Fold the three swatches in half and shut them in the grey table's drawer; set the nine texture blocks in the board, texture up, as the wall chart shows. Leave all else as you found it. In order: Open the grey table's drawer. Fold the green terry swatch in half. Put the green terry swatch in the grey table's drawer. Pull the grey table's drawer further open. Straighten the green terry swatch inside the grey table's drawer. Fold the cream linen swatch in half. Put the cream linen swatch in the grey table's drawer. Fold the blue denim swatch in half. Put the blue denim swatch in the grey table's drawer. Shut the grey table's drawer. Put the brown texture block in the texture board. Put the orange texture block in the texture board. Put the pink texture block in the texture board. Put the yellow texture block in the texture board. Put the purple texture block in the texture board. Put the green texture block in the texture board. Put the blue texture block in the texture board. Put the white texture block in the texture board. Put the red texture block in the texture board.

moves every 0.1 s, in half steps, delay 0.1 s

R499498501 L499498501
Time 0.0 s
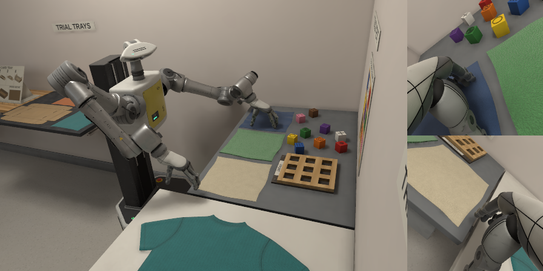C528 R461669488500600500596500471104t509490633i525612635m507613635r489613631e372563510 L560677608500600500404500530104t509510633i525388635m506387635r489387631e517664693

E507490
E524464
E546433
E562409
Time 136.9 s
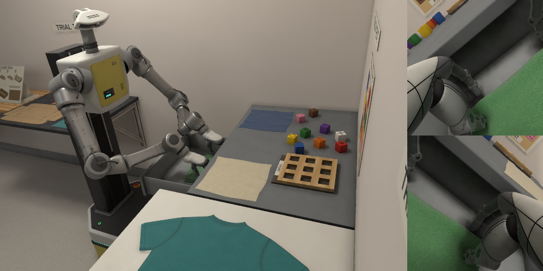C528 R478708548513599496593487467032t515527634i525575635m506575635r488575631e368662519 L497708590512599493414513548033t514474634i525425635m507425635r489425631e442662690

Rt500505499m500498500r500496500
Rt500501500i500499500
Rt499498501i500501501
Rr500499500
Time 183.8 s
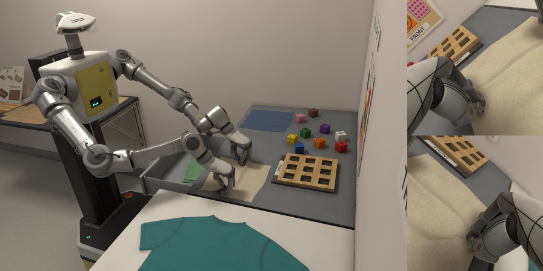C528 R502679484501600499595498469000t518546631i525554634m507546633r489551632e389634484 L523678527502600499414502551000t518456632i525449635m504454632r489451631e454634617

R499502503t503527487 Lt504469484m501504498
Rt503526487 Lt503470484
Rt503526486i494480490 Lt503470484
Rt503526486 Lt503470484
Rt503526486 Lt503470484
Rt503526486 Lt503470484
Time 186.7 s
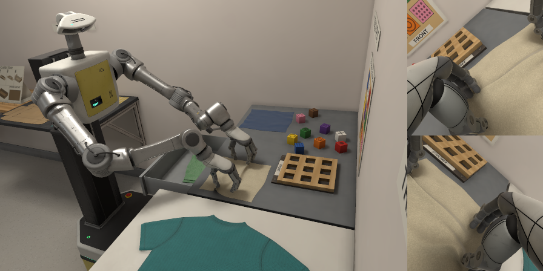C528 R503675484501600499595499469046t514520634i525581636m507582636r488582631e390633483 L523675527502600499414502551045t514480634i525418636m506419636r489418631e455633617

R494476505 L494478505500498500500
R486478508 L487478510501498502500
R475484513501502502500 L477484517501498502500
R466492517502504504500 L468492521502496504500
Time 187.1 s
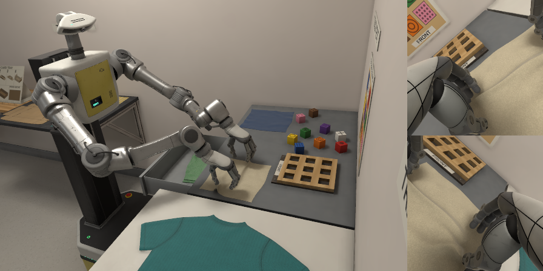C528 R501671485502600499595498469046t514520634i525581636m507582636r488582631e389632482 L522671528501600499413501550045t514480634i525418636m506419636r489418631e456633618

R461498524502504504500 L463498525
R460500527502504504500 L461498526503496503500
R459502525502504505500 L460502527504496505500
R461500524502504505500 L459500525502496505500
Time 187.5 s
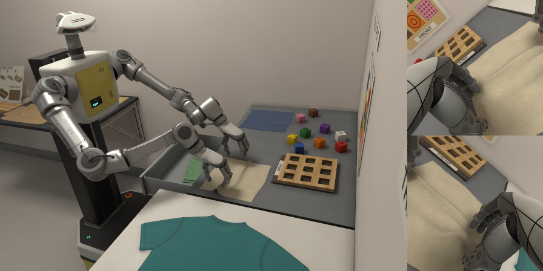C528 R493670490499600501594501466046t514520634i525581636m507582636r488582631e383636480 L513670533499600501412499547045t514480634i525418636m506419636r489418631e454639625

R460502523502504504500 L461502524502496505500
R462502522502504504500 L464504523502496504500e495514518
R469510518 L471510519502496504500
R480516514 L480518514
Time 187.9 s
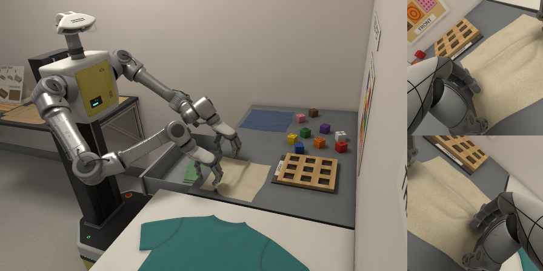C528 R486671494497600502593504463046t514520634i525581636m507582636r488582631e379639480 L506671537497600502411496545045t514480634i525418636m506419636r489418631e453642628

R486522508499500503500 L486522508
R492522506e498504501 L491522504
R495518504 L495518502
R496512502 L496512502
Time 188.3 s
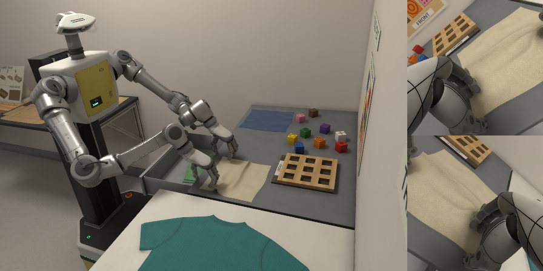C528 R482675496496600502593505463046t514520634i525581636m507582636r488582631e377641480 L503675539495600502410495544045t514480634i525418636m506419636r489418631e451645630

L497504503
hold
L499498503
R499498503
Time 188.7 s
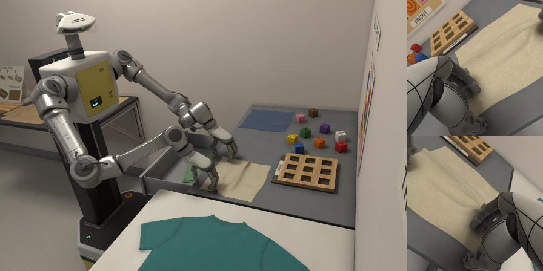C528 R482677496495600502593505463046t514520634i525581636m507582636r488582631e376642480 L503677539495600502410495544045t514480634i525418636m506419636r489418631e450646630

hold
R499502503 L498502501
R498504501 L498506501
L499510503
R498502501
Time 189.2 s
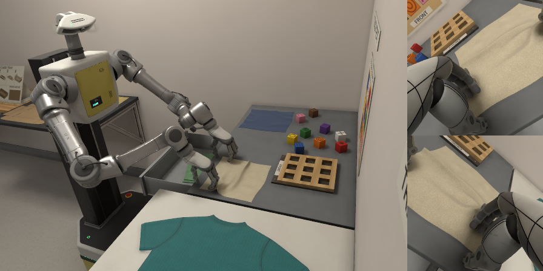C528 R482678496496600502593505463046t514520634i525582636m507582635r488582631e376642480 L503678539496600502410495544045t514480634i525419636m506419635r489418631e450646630

R498504501i500500499m500499500 L497506503
Ri499499499
Li500500499m501499500
hold
hold
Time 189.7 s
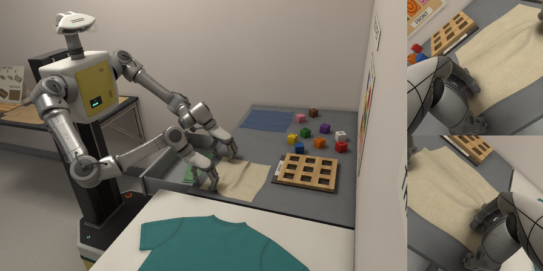C528 R482678496496600501593504463045t514520634i524581635m507582635r488582631e376642480 L503678539496600502410496544045t514480634i525418635m507419635r489418631e450646630

L498504501
Lm500499501
Li500500501
hold
R495504502503502501500 L495506502i500500501m500498501
R494504505503502503500 L492506506503502503500
R488504508502502504500 L486506508
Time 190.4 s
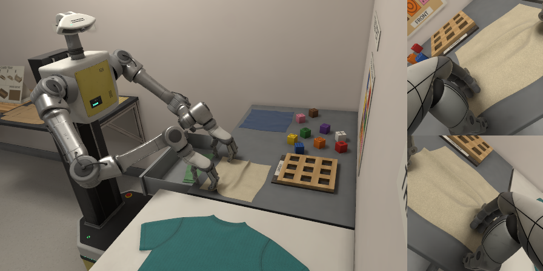C528 R482678496496600502592505462046t514520634i524581635m507583635r488582631e376642480 L503678540496600502410495544047t514480634i525417636m507417635r489418631e450646631

R484506509m499497500 L482508508i500502500
R480506509m499495500 L476508511i500504499m500502500
R476506511m500493500 L473508512i500506499m500504500
R476506511m500492500 L473508514i500503500m500508500
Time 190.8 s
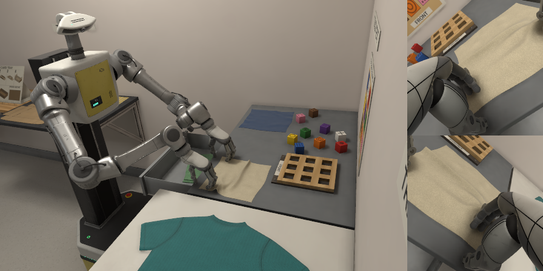C528 R479678497496600502592504462048t514520634i524581635m506586636r488582631e375643480 L500677541496600503410496544049t514480634i525419635m507411636r489418631e449647632

R476506511m500491499 L473508514i500500501m500511500
R478506510m500490499 L474508512i500499500m500512499
R480506509m500491499 L476510511m500513499
R484506509m500492499 L480508509
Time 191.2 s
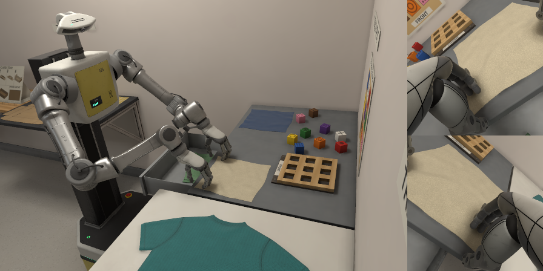C528 R475678499496600502592505462045t514520634i524581635m506582635r488582631e371645480 L495677543497600503411496544047t514480634i525419635m507415636r489418631e447650634

R486506508 L483508510m500511498
R487504506 L486508508m499510498
R489504505501500502500i501500501 L489508505
R493506503499500498500m501500500 L491508504499500498500m500498500
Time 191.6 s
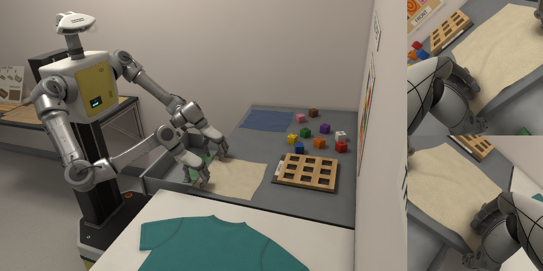C528 R474678500496600502592505462044t514520634i524584635m506576635r488582631e371646479 L493678544496600503411495544043t514480634i525416635m506425634r489418631e447651635

R493508503497500493500i501496500m500504501 L493510503497500493500m500494501
R493512503493500485500i501495500m500505501 L494512505492500486500i500504500m500494501
R494512505491500480500 L492512506490500483500i500505500m500496501
R494512505491498480500i500494500m500504501 L492512506492500482500i500505500
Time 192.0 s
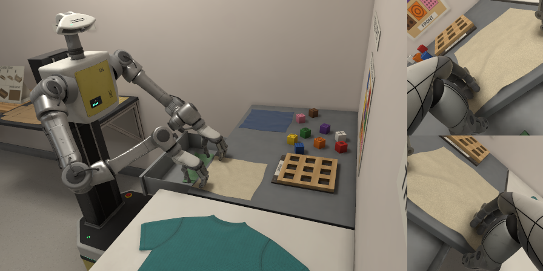C528 R473679500507600497592493461045t514520634i525584636m506578635r488582631e365649480 L492679544506600497410507544045t514480634i525416636m506421635r489418631e444655639

R495512504493498484500i500494499m500505501 L495512504493500484500i500506500m500496501
R495510504497500488500i499495499m500506501 L496510502494500487500
R497508503499500492500 L496510502497500493500
Rm501506501 Lm501496501
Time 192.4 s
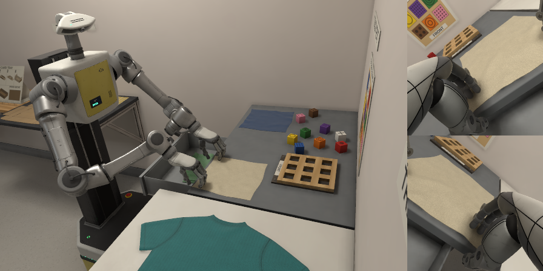C528 R472679500516598494591483462044t514520634i525581636m506579634r488582631e361652481 L492679544516598493412517543044t514480634i525418636m506421635r489418631e441657642

Rm501506502 L499506503500502500500i500504499m501495502
Rm501506502
L498506501m500495502
Rt500499500i500499500m500507502r500502500 Lt500501500i499501500m500493502r500499500
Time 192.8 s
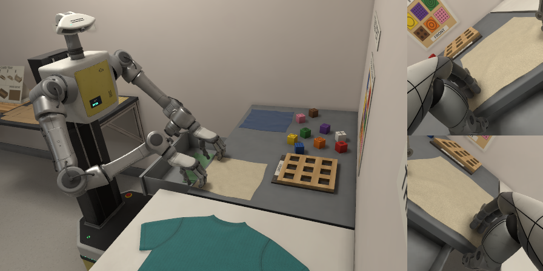C528 R473680500517598493591481462045t514520634i525580635m507581635r488582631e360653481 L492679544517598492412519544043t514480634i525421635m507420635r489418631e441658643

R498500501t499495500i500504500m500511502r500505500 L500502500t499505500i499496500m500489502r500495500e504494500
R500496500t499492500i500509500m500516501r500508500 L500498500t499508500i500491500m500484501r500492500e506492499
R504494498t499493500i500510500m500516501r500507500 L504496498t499508500i500489500m500483501r500493500e507492497
R504492498m500510499 L506494499499500503500i500493500m500489499
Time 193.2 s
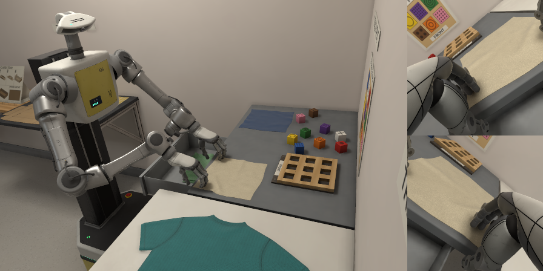C528 R473679500517598494591482462060t513514634i525586635m507594636r488588631e360653481 L492679544517598493412518544059t513486634i525414635m507408636r489412631e441657643

R504494498499500503500m500497499 L506492499500498504500i500497500m500501499r500498500
R504496498m500492500 L506494499m500507499
R506498499501498502500m500493500 L507498497501500502500m500507500
R506498499501498502500 L507500497501500502500
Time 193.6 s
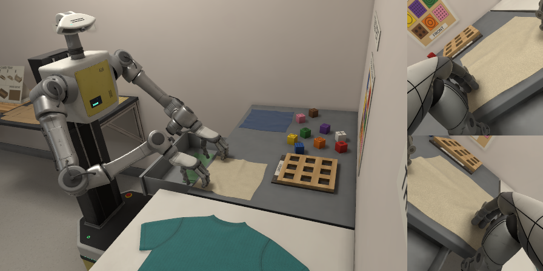C528 R474679499516599494591483462064t512511634i525591635m507593636r488591631e362652481 L494679544514599493411516543065t512489634i524409635m507407635r488409631e443656642

R505498498 L507498497501500502500
R504500498501500502500 L506500499501500502500
R502502499501500502500 L504502500
R498504501 L500504500
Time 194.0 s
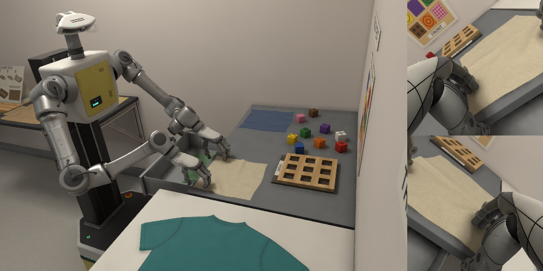C528 R475679499514599495592485463063t512511634i525591635m506591635r488591631e363651481 L496679543513599494411514543064t512489634i525409635m507409635r488409631e444655640

R499504503 L498504501
R499504503m500499500 L498506501
hold
R498504501
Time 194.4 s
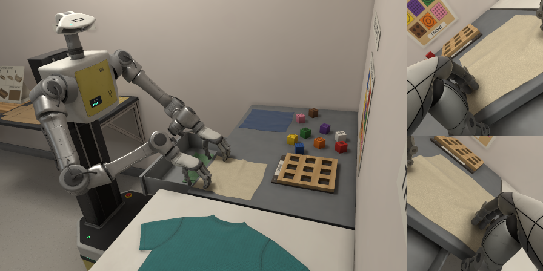C528 R475680499514599494592485463064t512511634i525591635m506591635r488591631e363651481 L496680543514599493411515543064t512489634i525409635m506409635r488409631e443655640

hold
Lm500500501
hold
R498506501m500498501 L499506503
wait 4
R498504501m500498500
Lm501499501
Rm500497500
L498506501m501499502
L498506501m500499502
hold
hold
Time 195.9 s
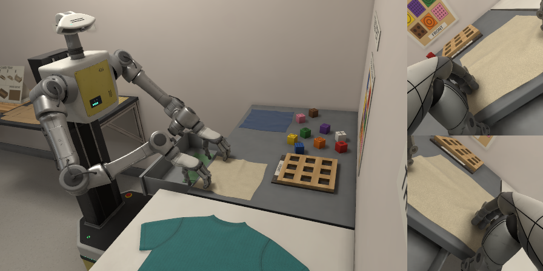C528 R475680499515599494592484463064t512511634i525591635m507591635r488591631e363651481 L496679543514599493411516543064t512489634i525409635m506410636r488409631e443655640

R497504503t500501500i500498500r500498500 L496506502t500499500i500502500m500502500r500502500
R495504504t501504500i500495500m500495500r500495500 L493506503t501496500i500505500m500505500r500505500
R493504503i500495500m500499500 L492506506i500505500r500505500
R491504504t501504500i500495500m500499500r500495500 L492506506t501496500i500505500m500501500r500505500
R491502504t501504500i500495500m500499500r500495500 L491506504t501496500i500505500m500501499r500505500
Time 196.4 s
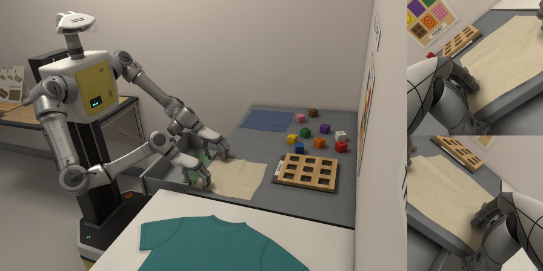C528 R475680499515599494592484463059t513515634i525587635m507593635r488586631e363651481 L495679543514599493411516543059t513486634i524414635m506408636r489414631e443655641

R492502506t501504500i500495500m500499500r500495500 L489504505t501496500m500501499r500505500
R492502506t501504500i500495500m500499500r500495500 L489504505t501496500i501500500m500501500r500505500
R491502504t501504500i500499500r500495500 L492504506t501496500r500505500
R493502503t501504500i500499500r500496500 L491502504t501496500i500501500r500505500
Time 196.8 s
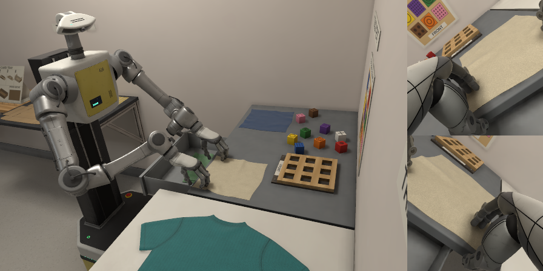C528 R474680500515599494592484463055t513520634i525587636m506593635r488580631e362652481 L494680544514599493411516543056t513481634i525411636m506406635r489420632e442656641

R493500503i500499500m500499500r500496500 L491502504t501497500i500501500m500501500r500505500
R491500504t501503500i500500499m500499500r500496500 L491502504t501497500i499500500m500501500r500505500
R491500504t501503500m500499500r500496500 L492502506t501497500m500501500r500506500
R494500505t501503500i500501500m500499500r500496500 L490500507t500497500m500501500r500505500
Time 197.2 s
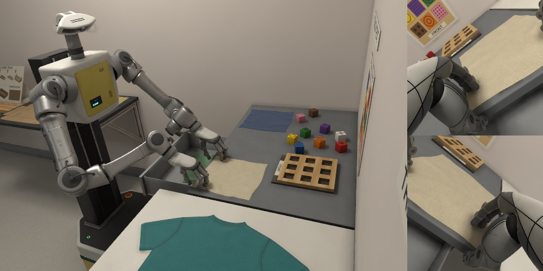C528 R472680500514599494592485463052t514524634i525588635m507595635r488574631e361652481 L493680544514599493411515543054t514477634i525410636m506404635r489427632e442657642

R494498505t500503500m500499500r500496500 L492500506t500497500i501500500m500501500r500506500
R494498505t500503500m500499500r500496500 L492500506501500502500t500497500r500506500
R495498502t500503500m500499500r500496500 L491500504t500497500m500501500r500506500
R495498502t500503500m499500500r500496500 L491500504t500497500m500501500r500506500
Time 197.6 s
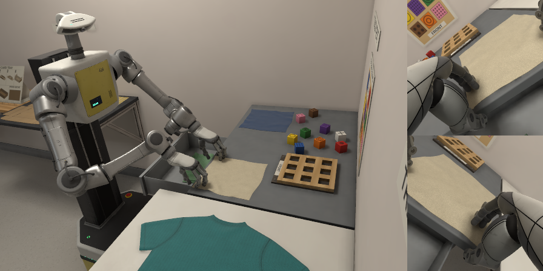C528 R471680501514599494592485463049t515527634i525589635m507595635r488569631e360652481 L491680545513599493411515543051t515473634i525410635m506403635r489434632e441657642

R493498503t500503500m499500500r500496500 L493500503t500497500m500500499r500506499
R494498505t500503500m501500500r500496500 L494500505t500497500i499500500m500499500r500507499
R494498505t500503500m501500500r500496500 L494500505t500497500m500499500r500507499
R494496505t500503500r500495500 L494500505t500497500r500506500
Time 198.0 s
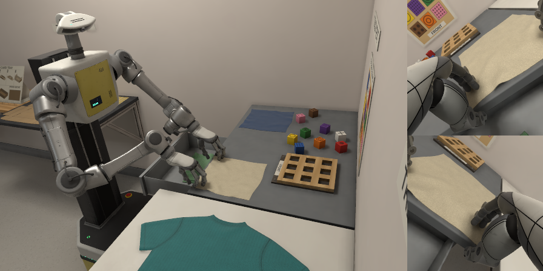C528 R470680501514599494592485463045t515531634i525589635m507595635r488564631e359653481 L490679546513599494411514544047t515469634i525410635m506403635r489440632e441658643

Rr500495500 L493500503t500497500r500506499
R496498502t500502500r500495500 Lr500507499
Rt500503500r500495500 L496500502t500498500r500507499
Rr500495500 Lt500497500
